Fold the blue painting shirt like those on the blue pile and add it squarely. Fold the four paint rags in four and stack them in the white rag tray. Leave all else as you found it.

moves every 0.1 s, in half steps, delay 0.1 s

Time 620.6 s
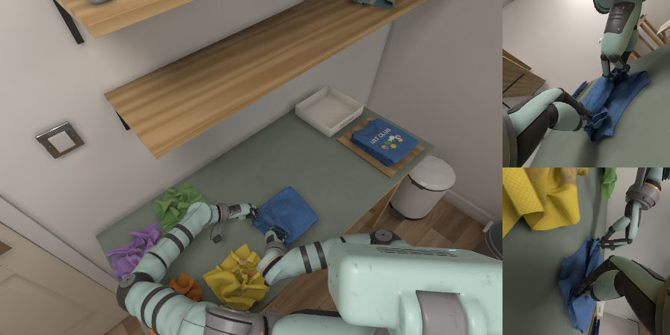C551 R509725353558572538445500584000t506543602i517535603m504554605e569677322 L484725374545588516418547469000t510455602i518460605m502456607e415678299

hold
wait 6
Rt511526484i498485490m499488495 Lt507476484i497520488m502513492
Rt509509495i500499499m499496498 Lt504493495i499506496m501502496
Rt506483502i502521504m499506500 Lt503518502i501486501m500486499
Rt506476503i502532504m500511501 Lt503528503i500474501m500482499
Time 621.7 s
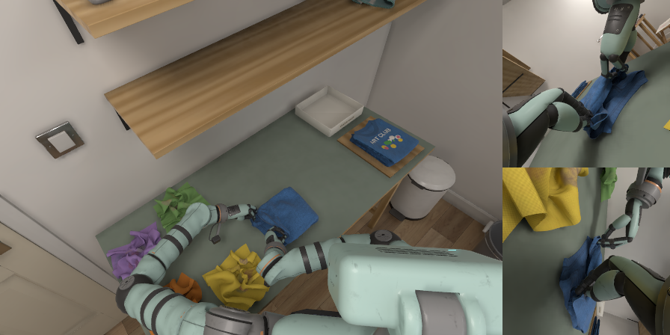C551 R509725353558572538445500584000t506542601i518537603m503556604e569677322 L483725374544588516417547470000t510455600i518459604m502451606e415678298

Rt508467503i500528502m500512501 Lt504534504i499476501m502485499
Rt505476501i498519499m500507501 Lt504531501i498479499m501488500
Rt502489500i499506499m500502500 Lt501513500i499493499m501494500
Rt500498500 Lt499503500i500499500m500498500
Ri500499500 Lt499497500
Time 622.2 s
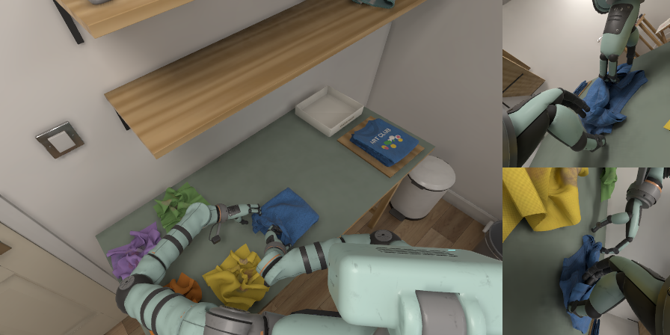C551 R509725353558572538445500584042t513511604i518567605m503566605e569677322 L483725374544588516417547470044t513490604i517432605m504434605e415678298

hold
Rt500501500 Lt500498500
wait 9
R500494497 L500496497499500502500
R497490495499500502500 L498490496499502504500
R494486492499502504500 L497482495498502506500
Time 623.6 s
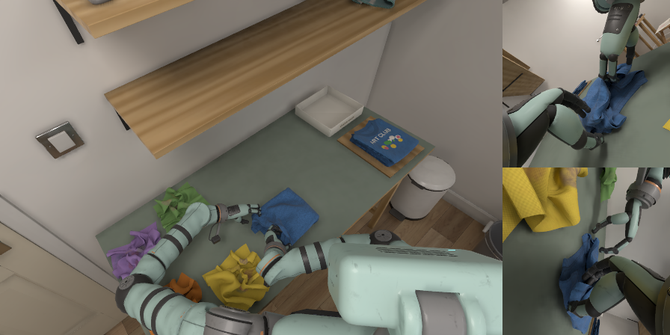C551 R508724353558573537445500584041t513512604i518566605m503566605e569677322 L483725374543589516416546470040t513487604i518434605m504434605e415677298

R491482489498504506500e492488501 L495476493498502509500
R489478488496504507500e489482504 L492474494497504510500
R487476487495504509500e491482505 L492472494495504512500
R487478487495504509500e489482504 L494474495497502510500
R491482489496504505500e489482504 L495480493498502509500
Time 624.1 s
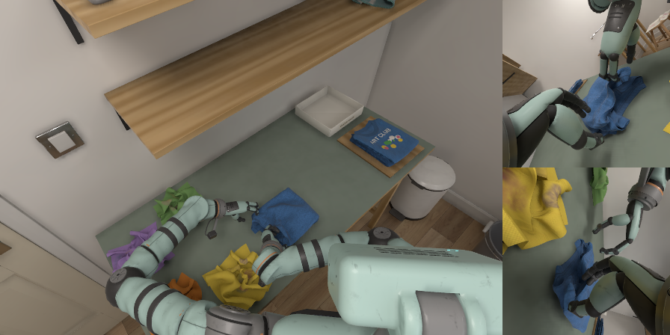C551 R505720350554578532449500586041t513512604i518566605m503566605e567673322 L480719372535593512412537470040t513487604i518434605m504434605e412668300

R495488491497502503500e492486504 L497484495498502506500
R500492494e496492502
Re497496500
hold
hold
hold
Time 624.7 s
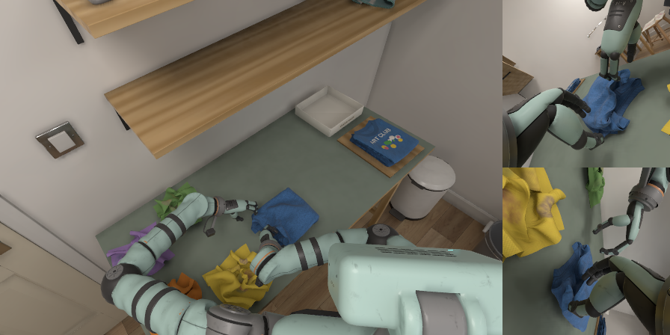C551 R504719349553579531449500586041t513512604i518566605m503566605e566671323 L479718372532594510411534471040t513487604i518434605m504434605e411666301

R503494497499504504500 L501494498500500503500
R503492497497508510500e502488507 L503492500500502506500
R505492497497510516500e505476512 L503492500498504509500
R505488497496514520500e508472515 L503490500497504510500
R507486495494516523500e513470516 L503488503498504512500
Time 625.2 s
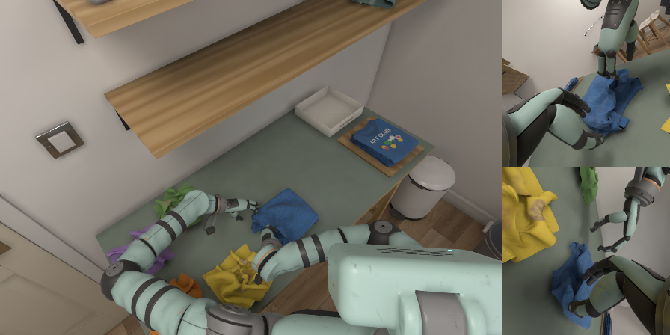C551 R504717348546585525457497590041t513512604i518566605m503566605e568667325 L479717372527596508408528472040t513487604i518434605m504434605e412663303

R508486494492518525500e516470516 L503488503497506513500
R508486496492518525500e517470514 L504488501496506515500
R508486496492518525500e517470514 L504488501498506514500
R508488494492520528500e520472514 L503490503498506514500
R508488494492520528500e522486511 L502490501497506513500
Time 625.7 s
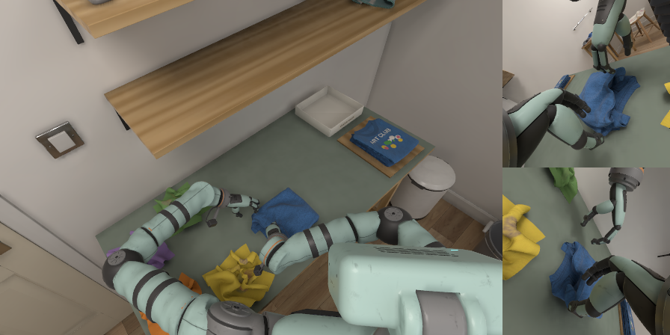C551 R505715347527596511474496596041t513512604i518566605m503566605e573658330 L479715373515599504404515477040t513487604i518434605m504434605e413659308

R508486494492518525500 L503488500497506513500
R507486495492518525500 L504488501496506515500
R508488496494516523500 L503488503497504513500
R507490495495514522500 L502490501498504512500
R505492494496512517500 L503492500499504510500
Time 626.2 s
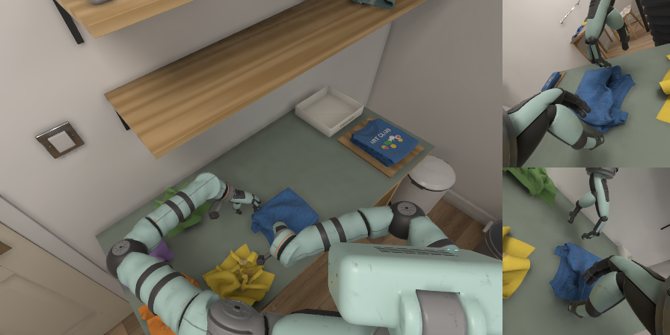C551 R506713346505600502490499600041t513512604i518566605m503566605e580659332 L479713374503600500402503481040t513487604i518434605m504434605e416656312

R505494497497508510500 L503494500499502507500
R503496497498504506500 L501494498
hold
R503496497
hold
Rt500497500i500503500m500503500 Lt500502500i500498500m500498500
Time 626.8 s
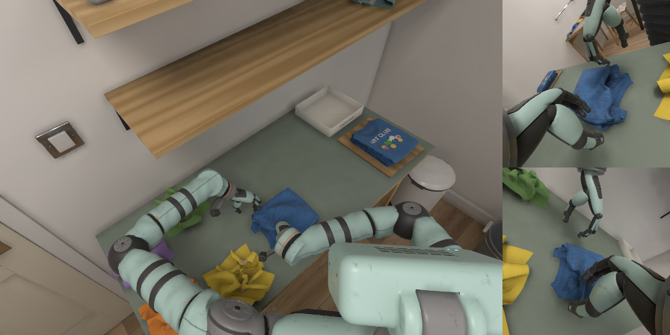C551 R507712346500600500494500600041t513512604i518566605m503566605e582660332 L479712374500600500402500482040t513487604i518434605m504434605e416655313

R504502501503500500500 L506502500501506498500
R507508504504498501500t500498500 L509508502500510497500
R512514507506498500500 L513512506500516494500
R517518511506498500500 L516516509501520493500
R517520511507498501500 L518518507501522493500
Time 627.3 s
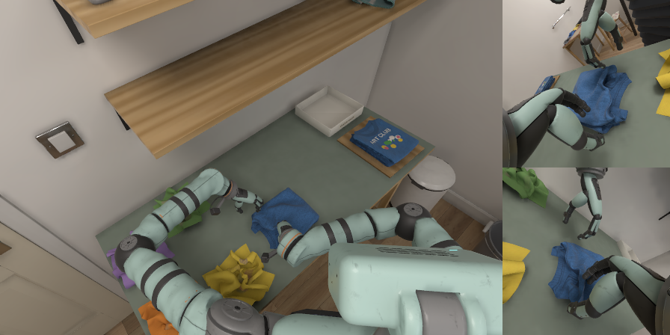C551 R509716348500600503493497600046t513510604i518569605m503569605e584662332 L482716376504600500400504494044t513489604i518432605m503432605e419660316

R515518510509496502500 L516518506501522493500
R512514507507496501500 L513514506501518493500
R512508505 L510508503501512496500
R506502502 L506502500501506498500
L501498498500502500500
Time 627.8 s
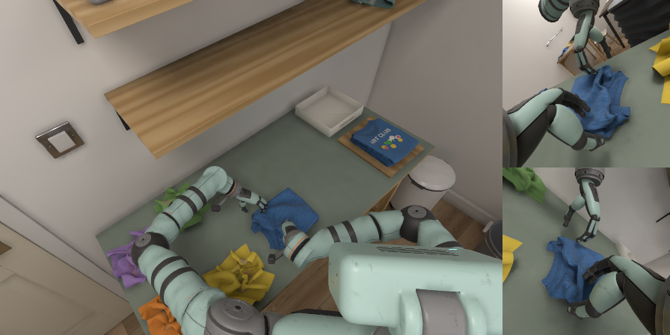C551 R511720351499600508491492599046t513510604i518569605m503569605e588665331 L485720378509600499401509508044t513489604i518432605m503432605e424665320

hold
hold
hold
hold
hold
hold
hold
R503498497
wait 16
R504498501502504501500t500499500 L503504497i500501500m500501500
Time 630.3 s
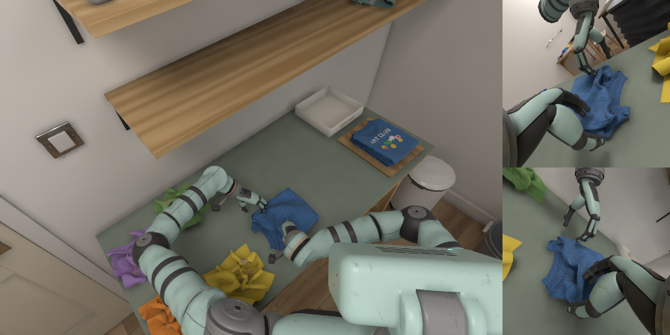C551 R511720351499600508491492599046t513510604i518569605m503569605e588665331 L485720378509600499401509508044t513489604i518432605m503432605e424665320

R507502504502508501500 L504512498
R510508503500510500500 L504520498
R509516502500512500500 L503528497
R504528501 L503530497
R503536500 L503528497
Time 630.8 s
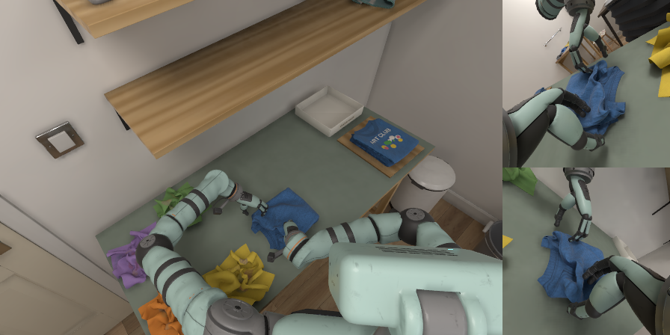C551 R513724352499600508499492600046t513510604i518569605m503569605e587668330 L485727378509600499401509508043t513489604i518433605m503433605e426669320

R503534497 L501522498
R501528496500500500500 L501516498
R501514498
R501504498 L500504497m500499500
Li500499500
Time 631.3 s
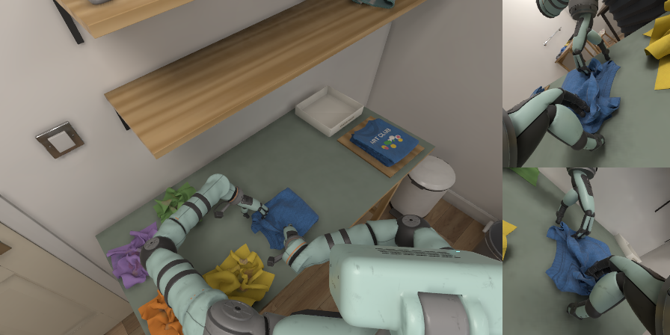C551 R513730352500600509499491600047t513510604i518569605m503569605e586671329 L485730378510600499401510508043t513489604i518433605m503433605e427672320

Lm500499501
Rt500503500i500497500m500497500 Lt500497500i500502500m500502501
R503504500t500505500i500495500m500495500 L501502498t500495500i500505500m500504501
R503504503 L504502498
Rt500505500i500495500 Lt500495500i500505500m500504500
R502502501t500505500i500495500m500495500 L503504497t500496500i500504500m500504500
R502502501t500505500i500495500 L503504497t500496500i500505500m500504500
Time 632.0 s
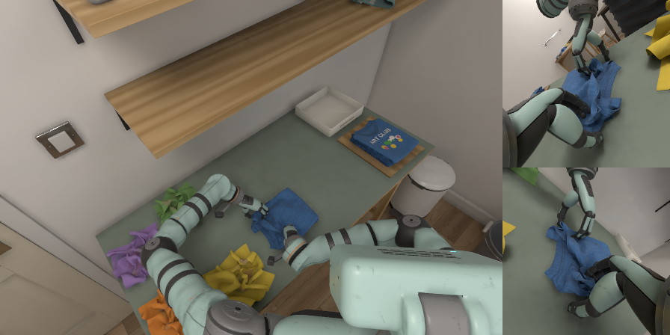C551 R513730352500600509499491600042t513512605i518566605m503567605e586671329 L486730378510600499401510508034t513483604i518437605m504436605e427672320

R502502501t500504500i500495500m500495500 L503502497t500496500m500504501
R502502501t500504500i500495500 L503502497t500496500i500504500m500504501
Rt500504500i500495500m500496500 L501504498t500496500i500505500m500504501
R503502500t500504500i500495500m500496500 L501504498t500496500m500505500
Rt500504500i500495500m500496500e499494502 L503504497t500496500i500505500m500505500
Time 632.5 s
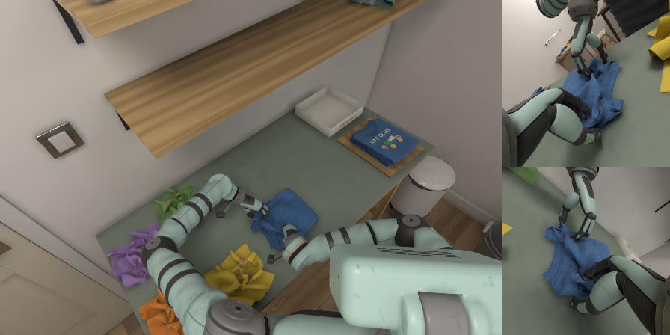C551 R513730353500600509499491600031t513519605i518562605m503563605e586671329 L487730378510600499401510509024t513478605i518441605m504441605e427672320

R502504501t500504500i500494500m500496500 Lt499496500i500505500m500505500
R502504501t500504500i500494500m500496501 L501504498t499496500i500506500m500505500
R503502500t500504500i500494500m500496501 L501504498t500495500i500506500m500505500
R502504501t500504500i500498500m500495500 L501504498t500495500i500507500m500505500
R502504501t500504500m500494500 L501504498t500495500i500508499m500505500
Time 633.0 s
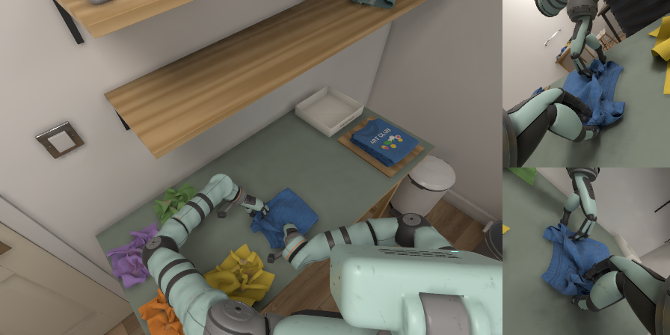C551 R513730354499600510499490600022t513524605i518559606m503559606e586670329 L488730377510600499401510508014t513473605i518446606m504446605e428672321

Rt500505500m500494500 L501504498t500495500i500504499m500505500
R501504498t500505500m500499500 Lt500494500m500505500
Rt500505500 Lt500494499m500501499
R504498498t500505500 L501498498t499493499
R504488498t500506500 L503490500t499493499m500499500
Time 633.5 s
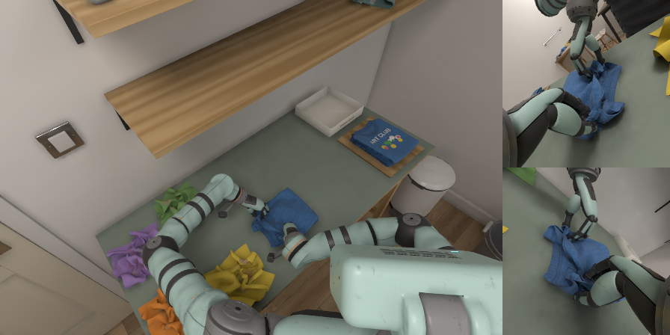C551 R513730355500600509499491600016t513529605i518558606m503558606e586669329 L488730377509600499401510508006t513467605i518448606m504449605e428672321

R506476500t500506500 L504476501
R507466501t500506500 L506466502t500495499i500502499
R508462499t500507499 L507462501t502486494i499510496m500505498
R508464499t500510497i500494498m500497499 L507462498t503474486i499518492m500510496e498478509
R506470500t502519491i499485496m500492498 L506470500t505467479i499523489m501513494
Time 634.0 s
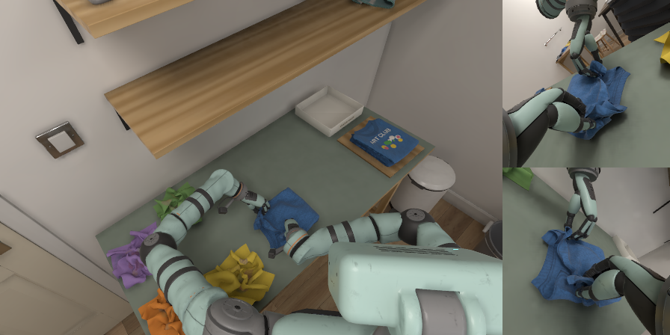C551 R514723355499600509499491600007t513538605i518558606m503557606e589666331 L489723378509600499401509508000t513462604i518450605m503449605e427667322

R504478498t504528483i499478492m501489496 L503478500
R503488500t505530480i499478491m501488495
Ri499479491 L501494498
hold
Rt504529481
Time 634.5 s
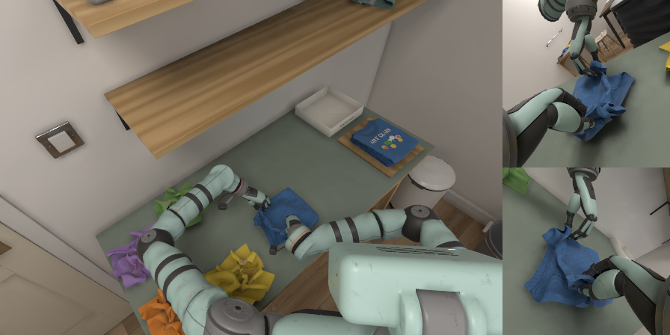C551 R515719356500600508499492600000t514542603i522552605m504554605e589664332 L490719379509600499401509508000t513461604i517450605m505450605e426666322

hold
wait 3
R498496499498504499500 L501500498
R496498499497506500500 L500504497
R492502501496506502500 L498510496
R488506498494508500500 L500512494
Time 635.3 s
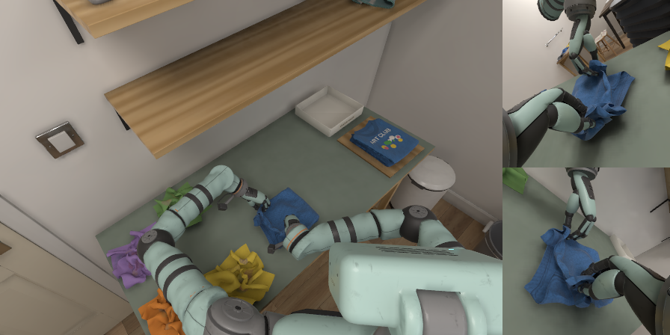C551 R514720356500600506503494600000t514542603i522552605m504554605e587665331 L489721379509600499401509508000t513461604i517450605m505450605e426667322

R486510498492512501500 L500514494
R484514497492512501500 L498516496
R485516496494512500500 L498516496
R487516494497512500500 L498512496
R491516492499510502500 L498508496
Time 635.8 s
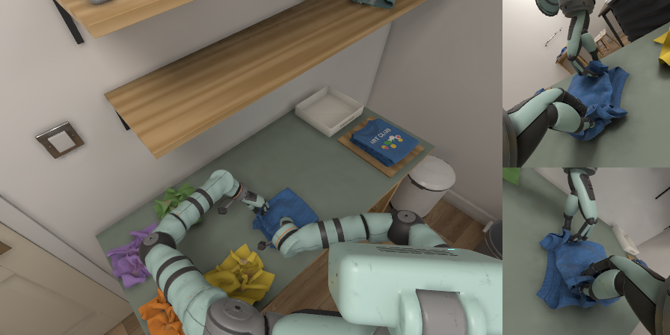C551 R509725355500600500514500599000t514542603i522552605m504554605e580668329 L489726378509600499401509508000t513461604i517450605m505450605e427669321

R495514493502506501500 L500504497
R497506495 L500502497
hold
hold
L503496497
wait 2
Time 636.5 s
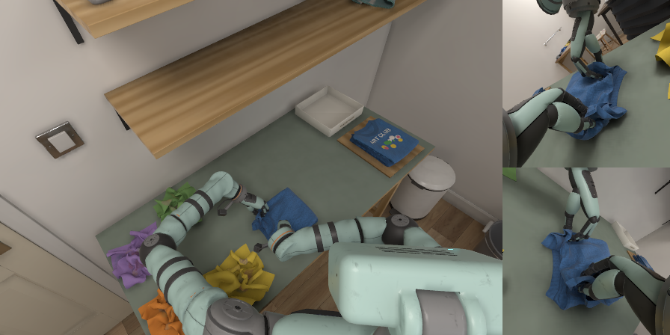C551 R508727355500600501517500599000t514543603i522552605m504554605e578669328 L488727378509600499401509508000t513461604i517450605m505450605e427670321

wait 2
R501496496494500500500t504528483i494481492
R500494494492500501500t501512493i495490496m500497498
R500494494490500502500t500483502i498508501m500510501e499492502
R501494493490500502500t502468502i502518500m500516500
R501492493492500501500t502466502i500521500m500519500
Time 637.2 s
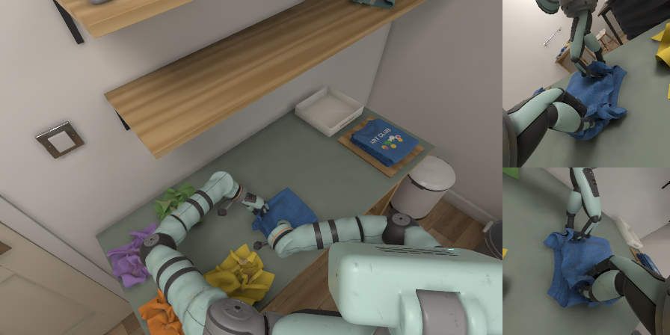C551 R508726353499600493517507598017t513531604i518559605m504562605e578668328 L488727378509600499401509508000t513461604i517450605m505450605e427669321

R501492493493500502500t500474500i500514500m500511500
R500494494492500504500t500487499i500505500
R500494494490500502500
R501494493492500501500
R501494493492500501500
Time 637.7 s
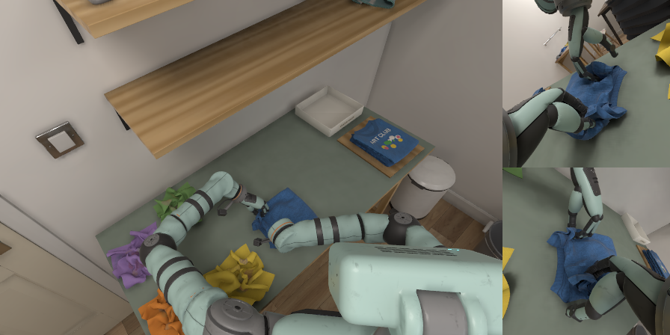C551 R507725352498599485516515597054t513506604i518573605m504573605e579668329 L488727378509600499401509508000t513461604i517450605m505450605e427670321

R501494493490500502500
R500492494492500504500
R500494494493500502500
R501494493492500501500
hold
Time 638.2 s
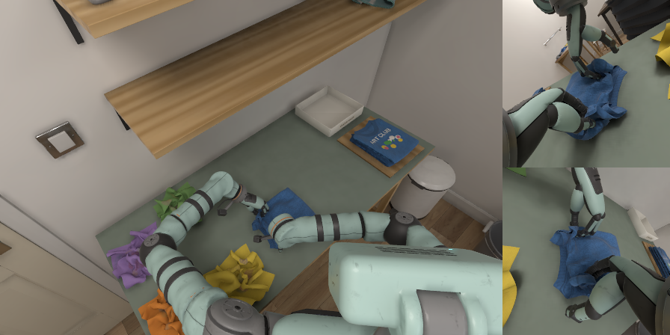C551 R507724351496597477516523596054t513506604i518573605m504573605e579667329 L488727378509600499401509508000t513461604i517450605m505450605e427670321

R500496497
hold
hold
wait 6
R503500497506500500500
R503506497511500499500
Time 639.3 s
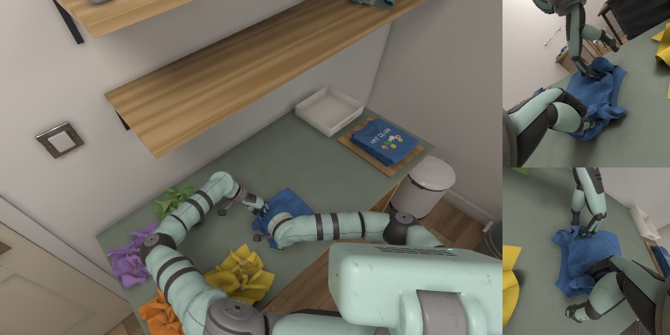C551 R507724351496597477516523596054t513506604i518573605m504573605e579668329 L488727378509600499401509508000t513461604i517450605m505450605e427670321

R502510494518500497500
R502514494525500495500
R503516497528500495500
R503516497527500496500
R501514496521502497500
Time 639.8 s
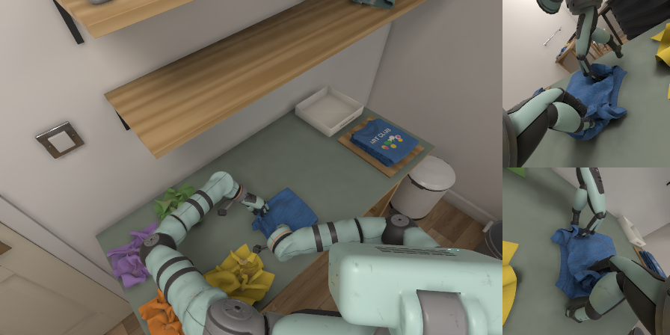C551 R507729351499600498517502599054t513506604i518573605m504573605e577670327 L488727378509600499401509508000t513461604i517450605m505450605e427670321

R501510496515500497500
R503504497508500499500
hold
R503502500498500499500
Rt500501500m499501500
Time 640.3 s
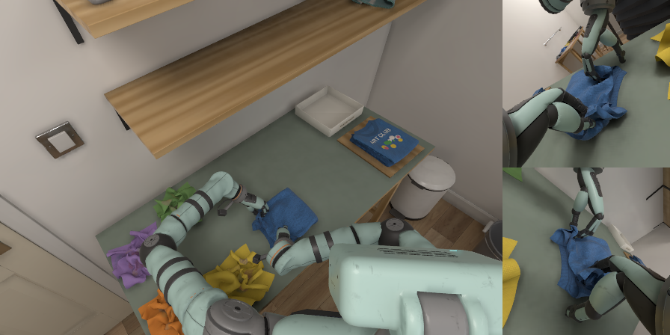C551 R507730351501600508517492598054t513505604i518572605m504572605e576671327 L488727378509600499401509508000t513461604i517450605m505450605e427670321

hold
Rt499501501
Rt500505501i500497500m500498501
R503502500t500506500i500495500m500495501
R503502503t500505500i500495500
R503502503i500495500m500495500
R504502501t500505500i500495500m500495500
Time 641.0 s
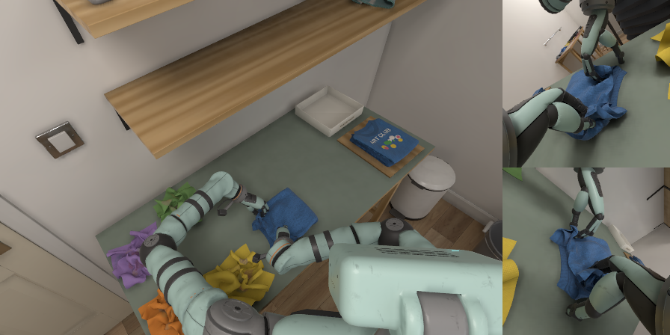C551 R507730351501600508517492598047t513509605i518569605m503569605e576670327 L488727378509600499401509508000t513461604i517450605m505450605e427670321

R504502501i500495500m500495500
R504502501i500495500m500495500
R504502501t500504500i500495500m500495500
R503502503t500504500i500495500m500495500
Rt500504500i500495500m500495500
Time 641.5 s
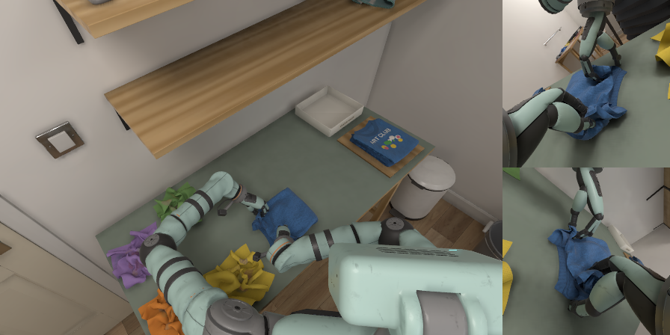C551 R507730353501600508517491598037t513514605i518564605m504564605e576670327 L488727378509600499401509508000t513461604i517450605m505450605e427670321

R503502500t500504500i500495500m500495500
R503502500t500504500i500494500
R503502500t499504500i500494500m500495500
R503502500t499505500i500493500
R503502500t500505500i500493499m500495500
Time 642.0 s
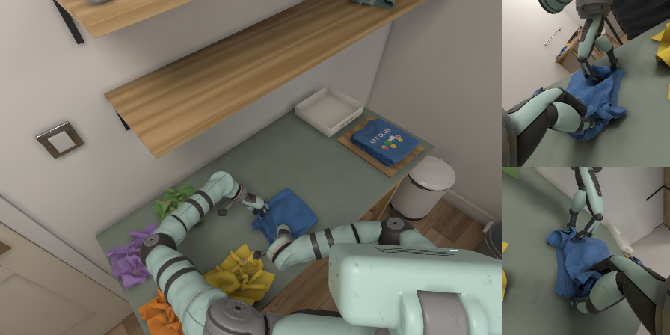C551 R508730354501600509517491598027t513519605i518559606m504559605e576670327 L488727378509600499401509508000t513461604i517450605m505450605e427670321

R503502500t500505500i500492499m500495500
R503502500t500505500i500497499m500495500
R504502501t500504500m500495500
R503502500t500505500m500495500
R503502500t500505500m500495500
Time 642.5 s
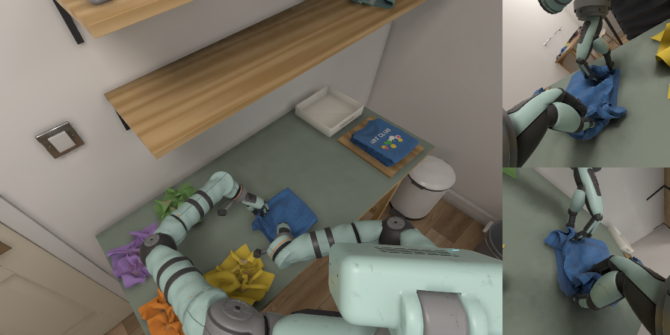C551 R508730355501600508517492598016t513526605i518554605m504554605e576670327 L488727378509600499401509508000t513461604i517450605m505450605e427670321

Rt500506500m499500500 L501496498
R504494498t500506500m500501500 L503490500
R507484498t499506500 L504484501
R508472499t499507499i500501500 L506476502
R510462498t500507499 L507470504
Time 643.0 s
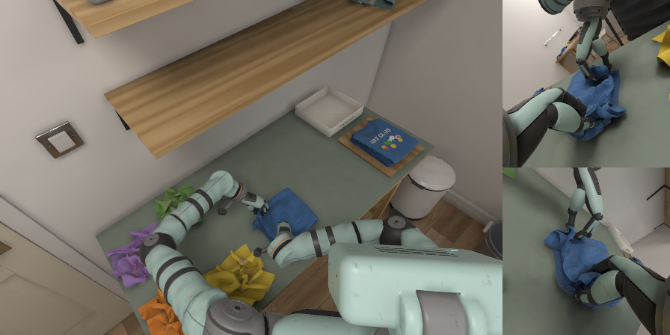C551 R509728355501600508517492598009t513532605i518554605m504554605e578669328 L489725378509600499401509508000t513461604i517450605m505450605e427668322

R511456499t500507499e511474512 L509466502
R510458501 L507468501
R507466498t501507497i499495499m500496499 L506474502
R505474497t502520490i499486496m500492497 L506480502
R504484498t504530482i499479492m500487495 L503488500
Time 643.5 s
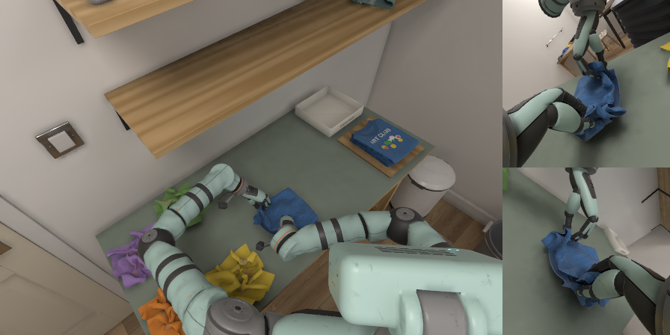C551 R511718355501600507517492598004t513538605i518555605m504554606e580663330 L490718379509600499401509508000t513461604i517450605m505450605e427665323

Rt505533479i499478490m500487494
hold
Ri498480491
hold
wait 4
R508488499499500502500 L508488499500500503500
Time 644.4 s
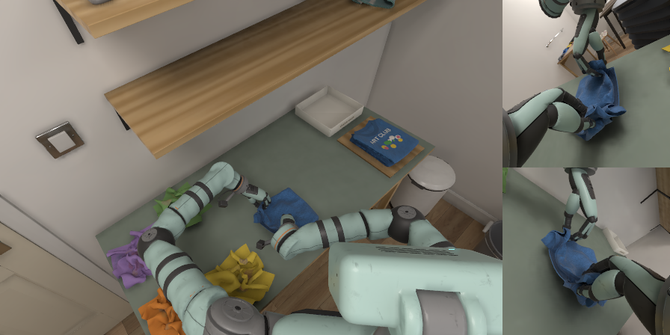C551 R511717356501600507517493598002t513538604i520552605m503554605e580663331 L490717380509600499401509508000t513461604i517450605m505450605e427665323

R517478499496500502500 L514476502500500506500
R525468498493498502500 L523464504501498508500
R533462499492498504500 L530458502499498510500
R538456498491498505500 L533450499498498512500
R541452495491498505500 L534446497498498512500
